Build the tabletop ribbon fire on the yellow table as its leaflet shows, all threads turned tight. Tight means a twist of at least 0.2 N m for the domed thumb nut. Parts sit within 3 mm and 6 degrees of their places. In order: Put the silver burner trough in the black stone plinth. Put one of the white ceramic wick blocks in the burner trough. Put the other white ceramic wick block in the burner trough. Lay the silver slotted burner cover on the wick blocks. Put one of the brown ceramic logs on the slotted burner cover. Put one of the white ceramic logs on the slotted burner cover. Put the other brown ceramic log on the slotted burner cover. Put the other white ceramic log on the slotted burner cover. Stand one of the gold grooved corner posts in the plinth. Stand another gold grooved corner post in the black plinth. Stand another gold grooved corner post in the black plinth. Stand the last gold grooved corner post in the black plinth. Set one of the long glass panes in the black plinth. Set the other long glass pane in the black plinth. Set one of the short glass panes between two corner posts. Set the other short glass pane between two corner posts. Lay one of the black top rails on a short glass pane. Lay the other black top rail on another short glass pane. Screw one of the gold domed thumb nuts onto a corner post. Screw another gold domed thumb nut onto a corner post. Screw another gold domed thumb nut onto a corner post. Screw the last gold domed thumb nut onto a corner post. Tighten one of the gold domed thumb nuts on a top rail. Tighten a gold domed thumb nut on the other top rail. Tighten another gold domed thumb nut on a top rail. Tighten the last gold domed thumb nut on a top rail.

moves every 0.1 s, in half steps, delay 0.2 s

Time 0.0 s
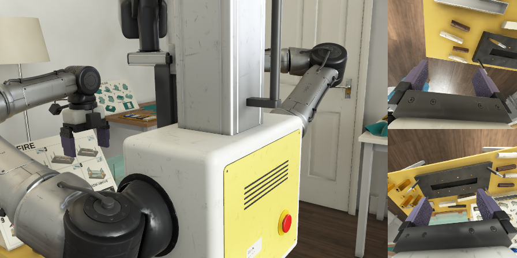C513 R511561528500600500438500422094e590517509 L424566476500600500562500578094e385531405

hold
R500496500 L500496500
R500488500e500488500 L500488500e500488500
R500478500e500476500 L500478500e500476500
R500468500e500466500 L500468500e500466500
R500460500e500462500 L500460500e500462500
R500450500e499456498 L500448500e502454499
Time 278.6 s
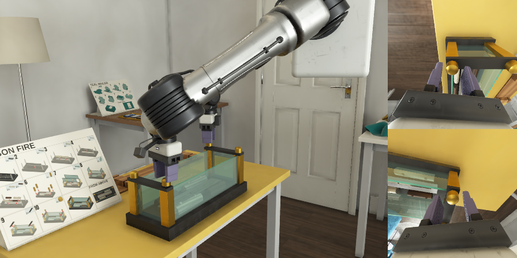C513 R509597598500600500507500600043e566513644 L473597497500600500419500559040e484531419

R500512500500448500500 L500510500500450500500
L497502499500486500500
L497500499
L500500500500500500500
hold
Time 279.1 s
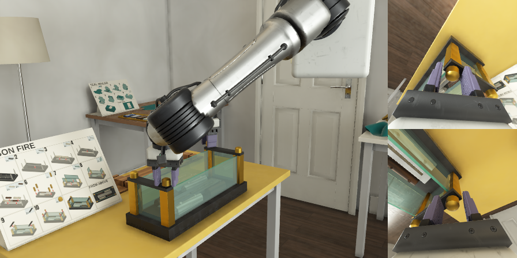C513 R509599599500600500464500593043e564512643 L473599497500600500402500520040e487536419

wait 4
L499500498
hold
hold
hold
R500498500500500500460 L500500500500500500460
R500498500500500500460
R500498500500500500460
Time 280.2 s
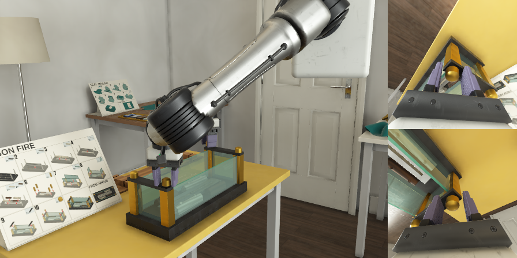C513 R509599599500600500464500593043e564512643 L472599497500600500402500520040e487535419

R500500500500508500500 L500500500500508500500
R500500500500550500500 L500500500500550500500
R500500500500594500500e508508499 L500500500500594500500e480472504
R500500500500614500500 L500500500500614500500
R500500500501618502500 L500500500500618500500
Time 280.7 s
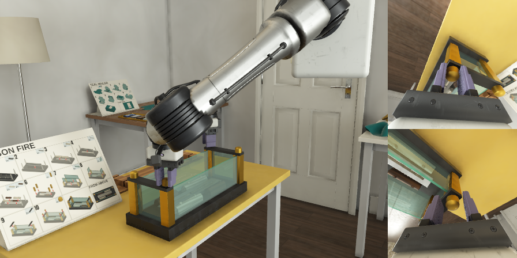C513 R509599598500600499510500599041e565513643 L472599497500600500421500562025e485533419

R502502499502620499464 L500500500500620500500e477468508
R500502500500618500500 L500500500500620500500
R499500498500618500500 L500500500500620500500
R499500498500620500500 L500500500500618500500e481468510
R499500498500620500500 L500500500500618500500
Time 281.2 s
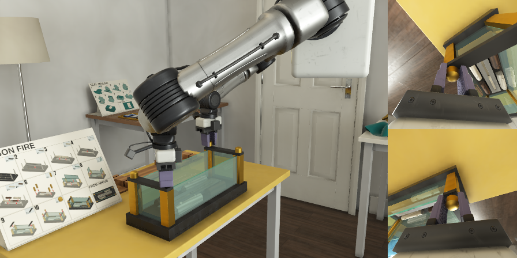C513 R509599599500600500589500545026e569518643 L472599497500600500510500600025e479525421

R499500498500618500500e509514496 L500500500500620500500
R499500498500618500500 L500500500500620500500
R499502498500620500500 L500500500500620500500e483470516
R499502498500620500500 L500500500500618500500
R499502498500618500500 L500500500500618500500
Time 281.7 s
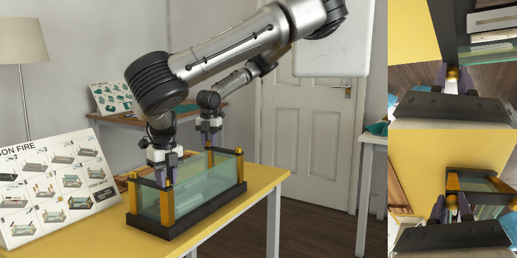C513 R510599599500600500580500440026e572523641 L472599497500600500594500535025e475516424

R499502498500618500500 L500500500500618500500e485470517
R499502498500620500500 L500500500500620500500
R499502498500620500500e510516493 L500500500500620500500
R499502498500618500500 L500500500500620500500
R499502498500618500500 L500500500500620500500e488470523
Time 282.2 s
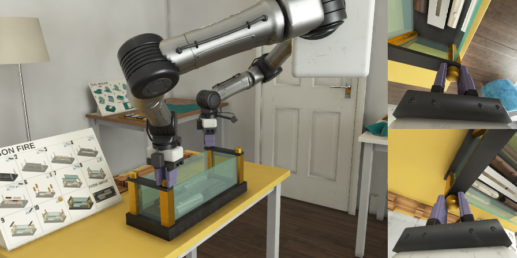C513 R510599599500600500481500402026e576528639 L473599497500600500573500432025e471509429

R499502498500620500500 L500500500500618500500
R500502500500620500500 L500500500500618500500
R500502500500618500500 L500500500500620500500e489470526
R500502500500616500500 L500500500500618500500
R500502500500610500511e510520487 L500500500500610500512
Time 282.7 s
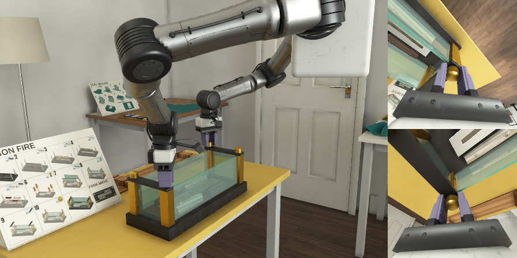C513 R509599599500600500404500473026e580534636 L473600497500600500471500404025e468501435

R500502500500572500500 L500500500500570500500e500500500
R500502500500528500500 L500500500500526500500
L501500502500504500500e503512488
Le502506495
hold
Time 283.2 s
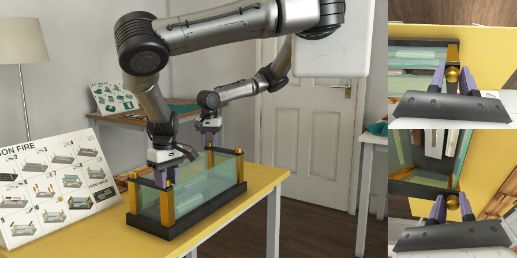C513 R509600599500600500404500526037e581537635 L473599497500600500426500433037e468500436

hold
hold
R500500500500454500500 L500500500
R500500500500406500500 L500500500500492500500e502508490
R498498501500388500500 L498500501500452500500e512536471
R500498500500388500500 L499500498500408500500
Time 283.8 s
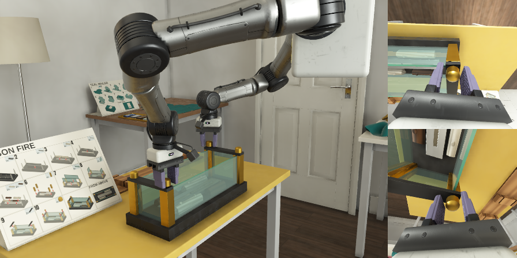C513 R509600599500600500400500492037e580535636 L472599497500600500428500431037e468501435

R502500499500388500500 L501500497500386500500
R500500500500388500500 L500500500500382500500
R498500501500388500500 L500502500500382500500e511526485
R500500500500388500500 L500500500500382500500
R500500500500388500500e485476511 L498500501500382500500
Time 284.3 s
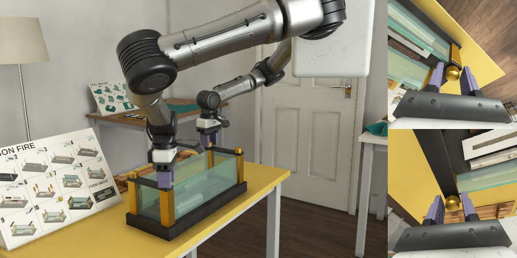C513 R509600599500600500447500415037e577530639 L472599497500600500507500400037e472510428

R500500500500388500500 L500502500500382500500
R498500501500388500500 L500500500500382500500
R500500500500388500500 L500500500500382500500
R500500500500388500500 L500500500500382500500e515526489
R500498500500388500500 L500500500500382500500
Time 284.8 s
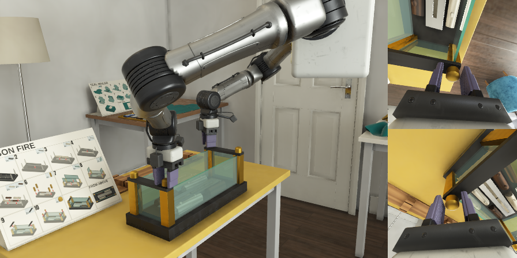C513 R509600599500600500548500412037e573524641 L472599497500600500592500462037e476519423

R500498500500388500500 L500500500500382500500
R500500500500388500500 L502502499500382500500e516528491
R500502500500388500500 L500500500500382500500
R500500500500388500500e484480504 L498500501500382500500
R500500500500388500500 L500500500500380500500
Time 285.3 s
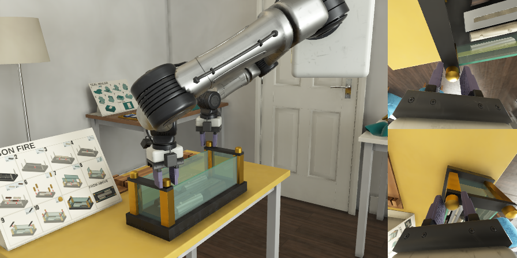C513 R509600599500600500600500508037e570520642 L472600497500600500568500573037e480526421

R500500500500388500500 L502500499500380500500
R500500500500388500500 L500500500500382500500e519528494
R500500500500388500500 L500500500500382500500
R500498500500388500500 L498500501500384500500
R502500499500396500463 L502502499500392500463e523528497
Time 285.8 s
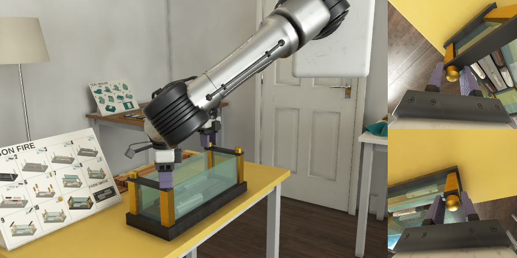C513 R509600599500600500552500585037e567516643 L472599497500600500475500597037e486534419

R500500500500434500500 L500502500500430500500
R498500501
hold
hold
R500500500500500500500
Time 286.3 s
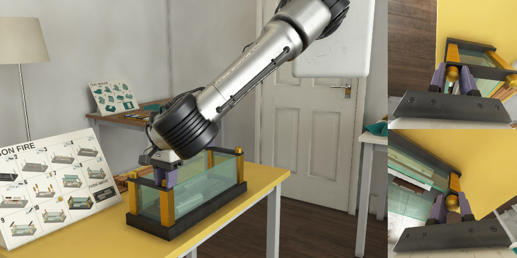C513 R509599599500600500494500600027e565513643 L472600497500600500422500563026e489538419

R500500500500508500500 L501500502500508500500
R500500500500550500500 L501500502500550500500
R500500500500594500500e508510499 L501500502501594502500
R500500500500614500500 L501500502500616500500
R500500500500618500500 L501500502500620500500e474464505
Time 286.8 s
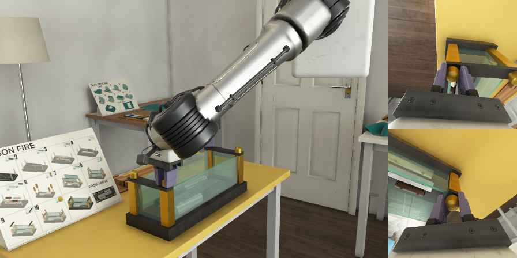C513 R509600599500600500530500595027e566515643 L472600497500600500449500586026e487536419

R499500498500620500500 L501500502502620499500
R499500498500620500500 L502500499500618500500
R499500498500620500500 L502500499500618500500
R499500498500618500500e509514496 L502500499500618500500e478466509
R499500498500618500500 L502500499500620500500
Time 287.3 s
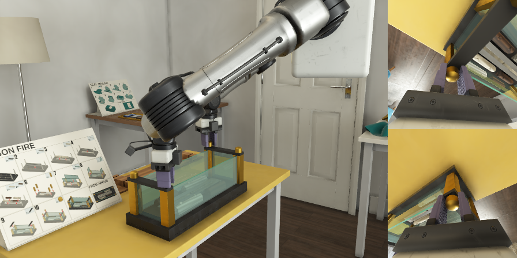C513 R509600599500600500596500526027e570520642 L472600497500600500545500589026e481528420

R499500498500620500500 L502500499500620500500
R499500498500620500500 L500500500500618500500
R499500498500618500500 L500500500500618500500e481468512
R499500498500618500500 L500500500500620500500
R499500498500620500500e508516494 L500500500500620500500
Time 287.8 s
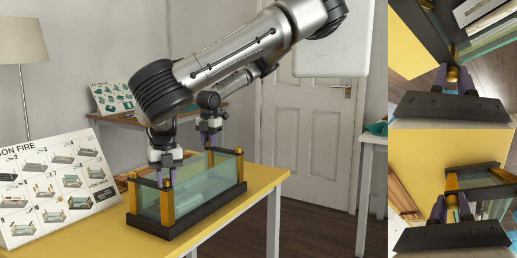C513 R510600599500600500567500425027e573524641 L472600497500600500600500499026e476519423

R499500498500620500500 L500500500500620500500
R499500498500620500500 L500500500500618500500
R499500498500620500500 L500500500500618500500e484468520
R499500498500618500500 L498500501500620500500
R499500498500618500500 L498500501501620502500
